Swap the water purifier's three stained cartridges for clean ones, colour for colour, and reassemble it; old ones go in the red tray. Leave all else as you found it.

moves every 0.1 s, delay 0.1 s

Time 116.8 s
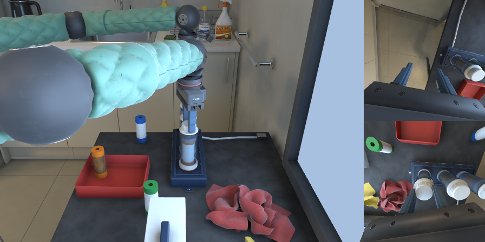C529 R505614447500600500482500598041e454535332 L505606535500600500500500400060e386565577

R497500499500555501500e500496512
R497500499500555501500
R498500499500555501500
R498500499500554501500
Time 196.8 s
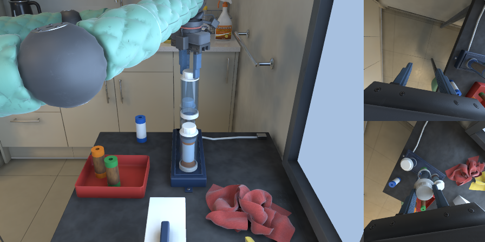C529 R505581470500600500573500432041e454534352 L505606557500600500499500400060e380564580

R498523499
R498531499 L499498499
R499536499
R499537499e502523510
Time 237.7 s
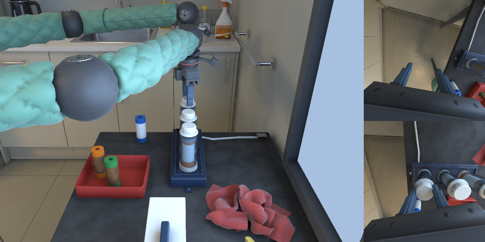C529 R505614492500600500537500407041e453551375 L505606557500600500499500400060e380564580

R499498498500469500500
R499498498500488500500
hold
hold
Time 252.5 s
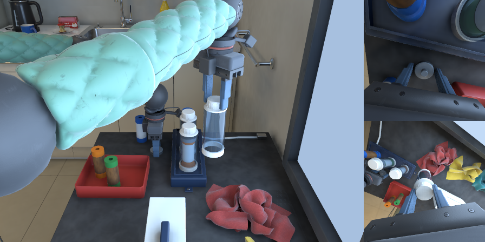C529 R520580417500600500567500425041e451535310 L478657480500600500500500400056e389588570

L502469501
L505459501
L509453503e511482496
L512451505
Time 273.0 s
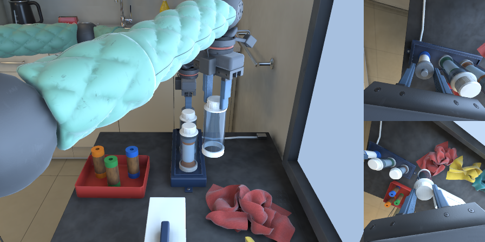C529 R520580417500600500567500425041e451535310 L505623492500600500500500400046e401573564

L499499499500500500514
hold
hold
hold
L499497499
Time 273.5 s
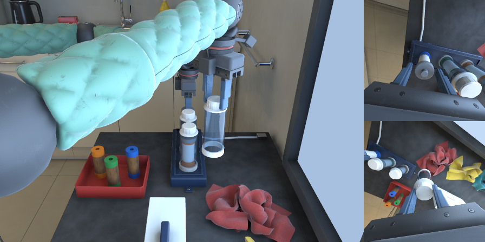C529 R520580417500600500567500425041e451535310 L505624492500600500500500400060e400574564

L499492499
R498497499 L498486499
R498495504 L498476498
R496493511 L499468499
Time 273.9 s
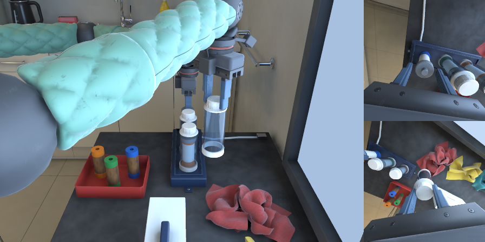C529 R519580417500600500567500425041e451535310 L505621492500600500500500400060e400573564

R494488522500499500500 L500467504
R492483532 L499473510
R490483542500499500500 L499482519e498494502
R489486546500499500500 L499490529e496495504
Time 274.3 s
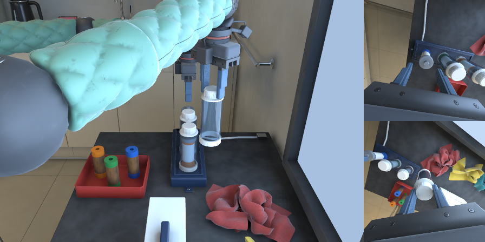C529 R518576427500600500567500426041e452533318 L505609494500600500500500400060e400568565

R488491549 L499495538e492498507
R489495550501499499500 L498497546e488500510
R489498549501498499500 L498498548
R488498549 L499497549
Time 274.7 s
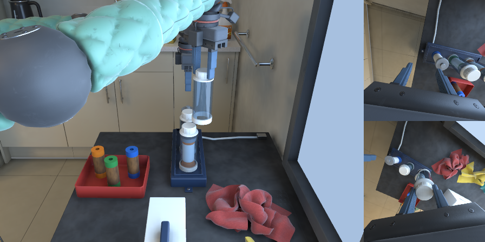C529 R514573448500600500568500427041e454530336 L505607511500600500500500400060e394566571

R488498548500499500500 L499497547
R489498548500499500500 L499497547
R489499549 L498497549e493499505
R489502547500499500500 L498498548e494499504
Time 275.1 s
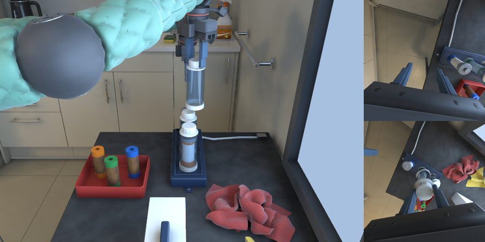C529 R509572471500600500570500428041e453530357 L505606533500600499500499400060e386566576

R490510539 L499497543e496501502
R492516530501499499500 L499497536e500501500
R495515519 L499497526e504501498
R496510509 L499497515e505501497
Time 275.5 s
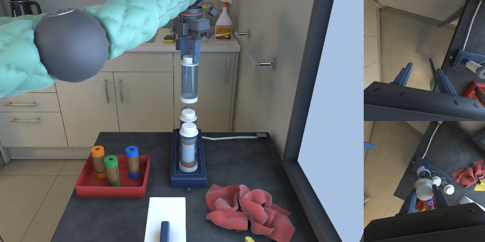C529 R506577489500600500571500429041e451532374 L505606553500600499499499400060e381564580

R497504502 L499497505
L499497500
hold
R499498499
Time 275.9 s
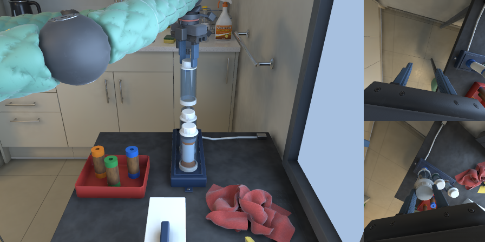C529 R505580492500600500571500429041e451534376 L505606557500600500500500400060e380563580

hold
hold
L499498499
R499498498
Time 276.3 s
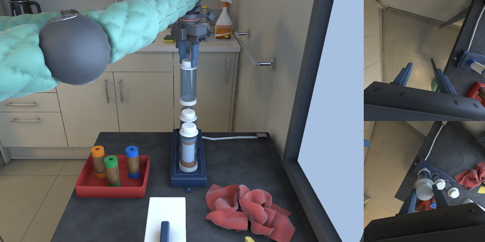C529 R505581492500600500571500429041e451534376 L505606557500600500500500400060e380563580

hold
hold
hold
R499505499
R499512499
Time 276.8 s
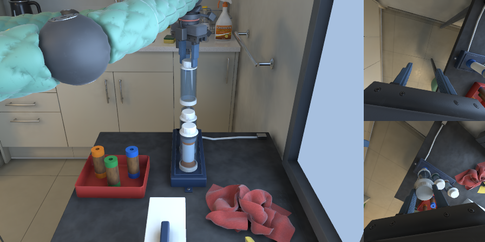C529 R505581492500600500571500429041e451534376 L505606557500600500500500400060e380563580

R499518499500500501500
R499523498
R498531498
R498535498
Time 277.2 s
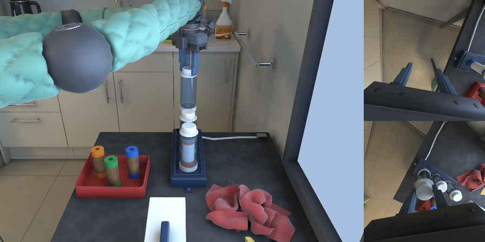C529 R505589492499600500571501429041e451539376 L505606557500600500500500400060e380564580

R498539499
R499537499
R499530499
R499520498
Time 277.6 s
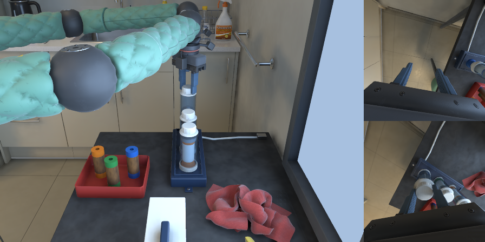C529 R505606492499600500571501429041e453548375 L505606557500600500500500400060e380563580

R498513498
R498508498500504499500
R499503499500523499500
R499500499500543500500e497502515
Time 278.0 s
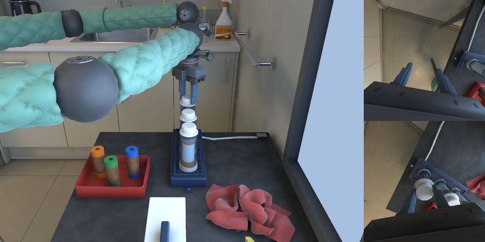C529 R505614492500600500569500428041e453552375 L505606557500600500500500400060e380563580

R499500499500553500500
R500500499500556500500
R500500498500556500500
R500500498500555500500
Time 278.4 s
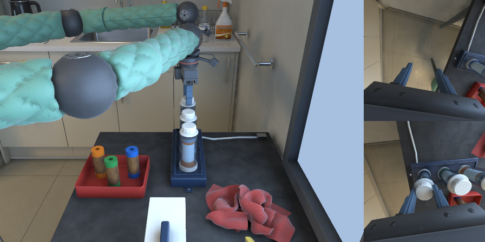C529 R505614492500600500503500400041e453550375 L505606557500600500500500400060e380563580

R500500498500555500500
R499500498500554500500
R499500498500555500500
R499500498500555500500
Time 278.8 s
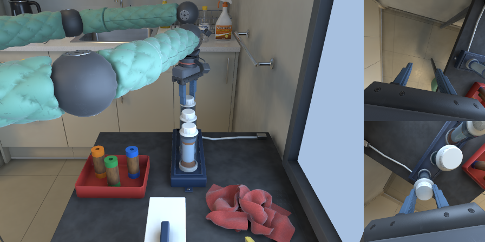C529 R505614492500600500428500431041e453549375 L505606557500600500500500400060e380563580

R499500498500555500500
R499500498500554500500
R499500498500556500500
R499500498500555501500e496500513
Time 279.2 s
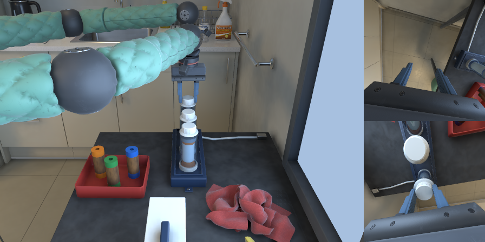C529 R505614492500600500400500507041e453548375 L505606557500600500500500400060e380563580

R499500498500555501500
R499500498499555500500
R499500498499554500500
R499500498500555500500
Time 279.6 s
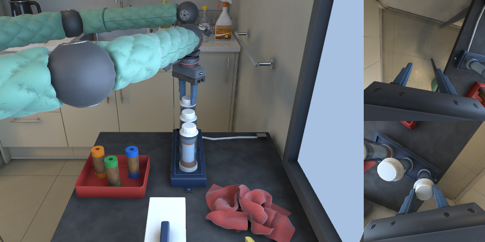C529 R505614492500600500438500579041e452545376 L505606557500600500500500400060e380564580

R498500498500554500500
R498500498499555500500
R498500498500556501500
R498500498500555501500
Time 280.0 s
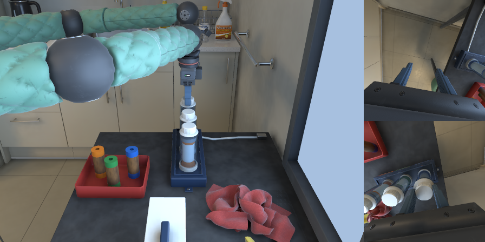C529 R505614492500600500516500599041e452542376 L505606557500600500500500400060e380564580

R499500498499556500500
R499500499499555500500
R498500499500555500500
R499500499500552500510
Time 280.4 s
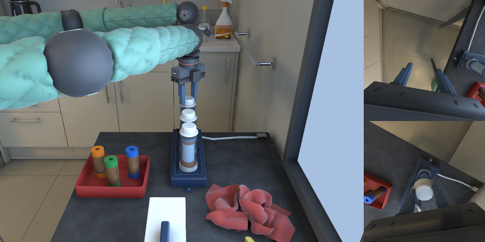C529 R505614492500600500584500555041e451540377 L505606557500600500500500400060e380564580

R499500499499531501500
R499500499500511500500
R499499499500502500500
R498498498500496500500
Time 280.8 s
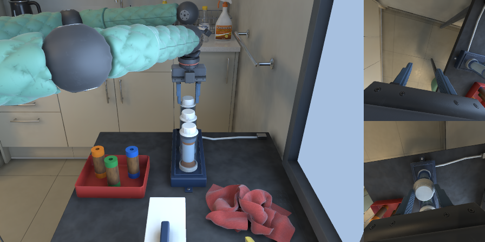C529 R505615492500600500600500508051e451539377 L505606557500600500500500400060e380564580

R498497499500476500500
R498497499500456500500
R498498499500446500500
R499499498500446500500
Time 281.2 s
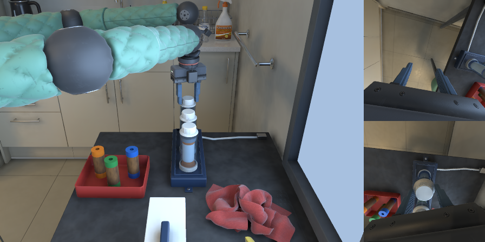C529 R505614492500600500591500541051e451540377 L505606557500600500500500400060e380564580

R499498499500446500500
R499498499500445500500
R498498499501445500500
R499498498501445500500
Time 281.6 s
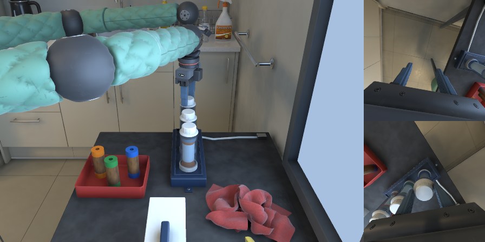C529 R505614492500600499531501595051e452543377 L505606557500600500500500400060e380564580

R499498498500445500500
R499498499500446500500
R499498499500445500500
R499499498501445500500
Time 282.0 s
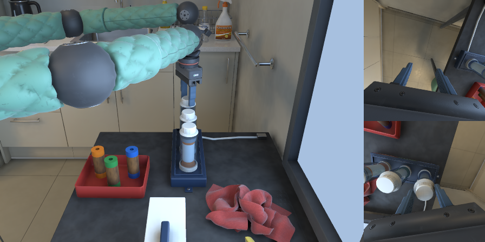C529 R505614492499600500450500587051e452545376 L505606557500600500500500400060e380564580

R499498499501445500500
R499498499500446500500
R499498499500444500500
R499498499501445500500
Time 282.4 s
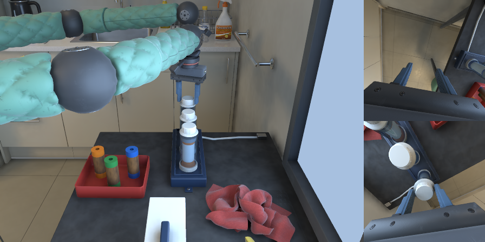C529 R505614492499600500402499521051e452548376 L505606557500600500500500400060e380564580

R499498498501446500500
R499498498500446500500
R499498499500446500500
R498498499500444500500
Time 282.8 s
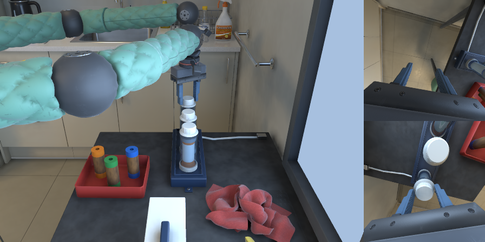C529 R505614492499600500418499443051e453549375 L505606557500600500500500400060e380564580

R498499499500446500500
R499498499501449500500
R499498499501468500500
R499498498500489500500
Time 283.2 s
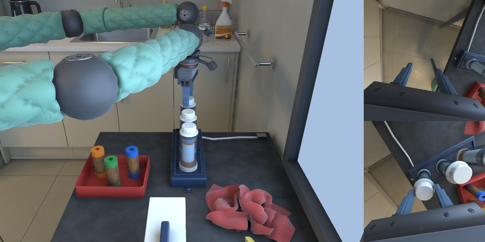C529 R505614492499600500486500401051e453551375 L505606557500600500500500400060e380564580

hold
R499498499500500500460
R499498499500501500460
R499498499500501500460
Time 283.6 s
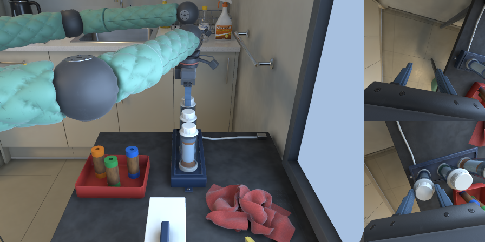C529 R505614492499600500496500400051e453551375 L505606557500600500500500400060e380564580

R499498499500500500460
R499498498500500499490
R499498498500500499490
R499498498500500500490
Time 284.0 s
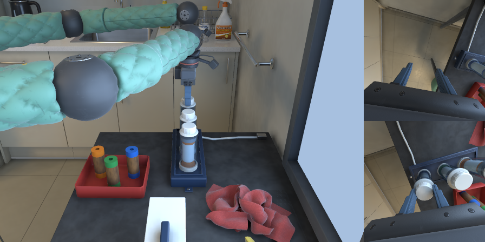C529 R505614492500600500495500400041e453551375 L505606557500600500500500400060e380564580

hold
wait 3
R499498498500523500500e497502514
R499498498500546500500
R499498498500554500500
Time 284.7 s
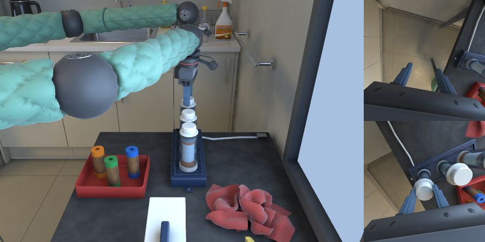C529 R505614492500600500472500404041e453550375 L505606557500600500500500400060e380564580

R499498498500555500500
R499498498500557500500
R499498498500556500500
R499498498500555500500
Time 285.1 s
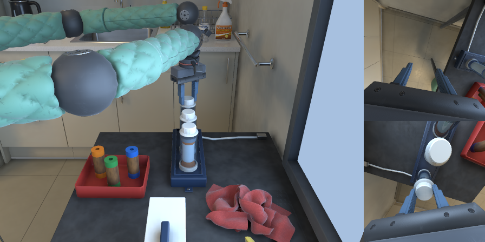C529 R505614492499600500410500456041e453549375 L505606557500600500500500400060e380564580

R499498498499556500500
R499498498499555500500
R499498499500556500500
R499498498500556500500
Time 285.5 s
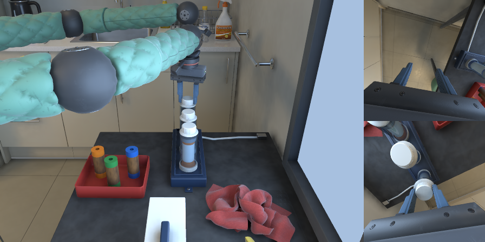C529 R505614492500600500407499537041e453547375 L505606557500600500500500400060e380564580

R499498498499555500500
R499498498499555500500
R499498498499556500500
R499498498499556500500e496499516
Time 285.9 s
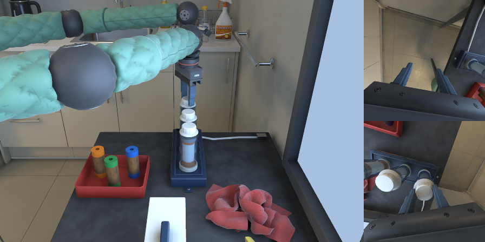C529 R505614492500600500464500593041e452546376 L505606557500600500500500400060e380564580

R499498498499556500500
R499498498499556500500
R499498498499555500500
R499498498499556500500
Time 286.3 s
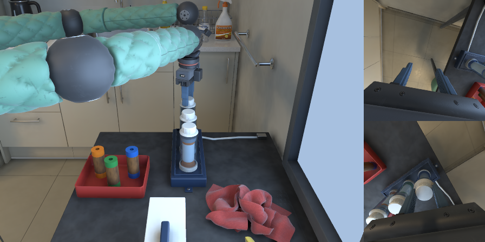C529 R505615492500600501546500589041e452543376 L505606557500600500500500400060e380563580

R499498498499555500500
R499498498499555500500
R499498498499551501510
R499498498499532501500
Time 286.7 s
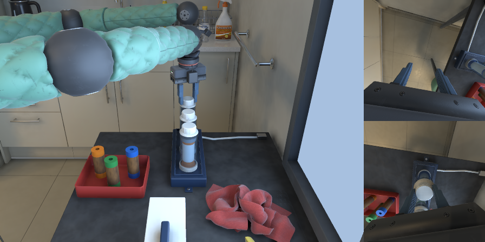C529 R505615492500600501597500526041e451540376 L505606557500600500500500400060e380563580

R499498498499511500500
hold
R498499500500496500500
R498498499500476501500
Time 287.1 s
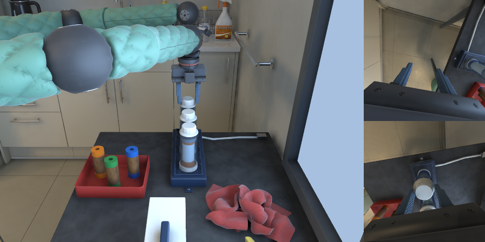C529 R505615492500600500600500508051e451539377 L505606557500600500500500400060e380563580

R499498499500455500500
R499499499500447500500
R498498499500446500500
R499498499501446500500
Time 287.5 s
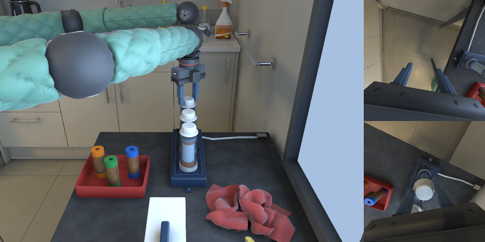C529 R505615492499600500574501567051e452541377 L505606557500600500500500400060e380563580

R499498498501445500500
R499499498500445500500
R499498499500444500500
R498498499500444500500
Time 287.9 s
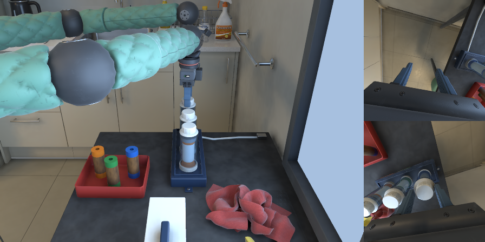C529 R505615492499600500500500600051e452544376 L505606557500600500500500400060e380563580

R498498499501445500500
R499499498501444500500
R499499498500446500500
R499498499500445500500
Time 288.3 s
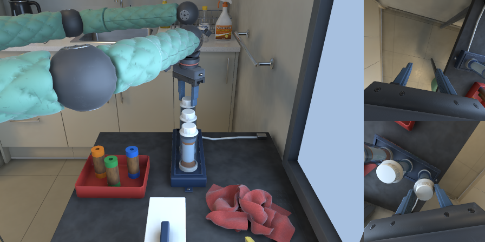C529 R505615492499600500426500567051e452547376 L505606557500600500500500400060e380563580

R499498499501445500500
R499498499501444500500
R499498499500445500500
R499498499500445500500
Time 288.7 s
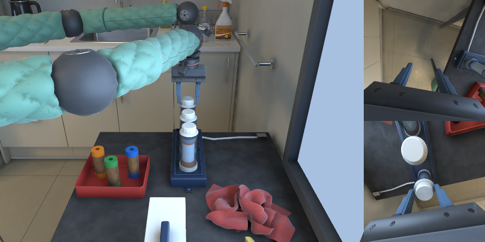C529 R505615492499600500400499490051e453549376 L505606557500600500500500400060e380563580

R499498499501446500500
R499499498501445500500
R499499498500444500500
R498498499500446500500
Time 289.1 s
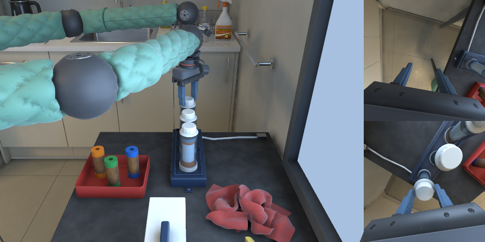C529 R505615492499600500440500420051e453550375 L505606557500600500500500400060e380563580

R498498499500448500500
R499498499500468500500
hold
hold
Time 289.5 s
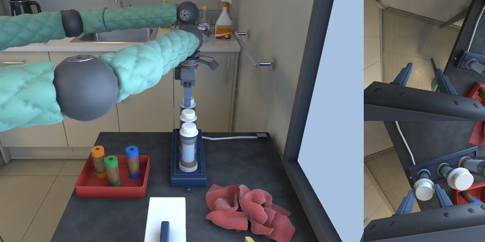C529 R505615492499600499495499400051e453551376 L505606557500600500500500400060e380563580

R499498498501500500460
R499498498501500500460
R499498498500500500460
R499498499500500500460
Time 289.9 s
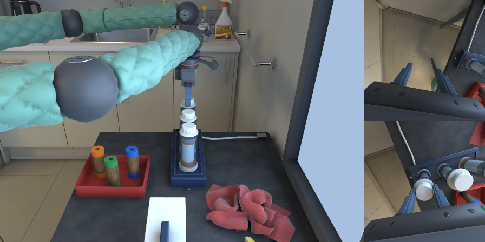C529 R505615492499600500495500400041e453551375 L505606557500600500500500400060e380563580

R499498498500504500490
R499498498499523500490
R499498498499544500490e496500514
R499498498499554500500
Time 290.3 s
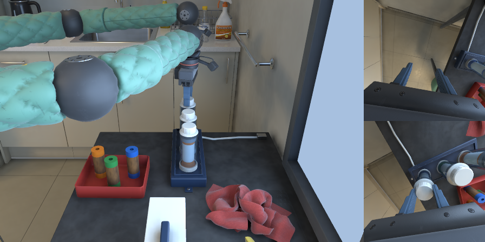C529 R505615492499600500472500404041e453551375 L505606557500600500500500400060e380563580

R499498498499555500500
R499498498499555500500
R499498498499555500500
R499498498499555500500
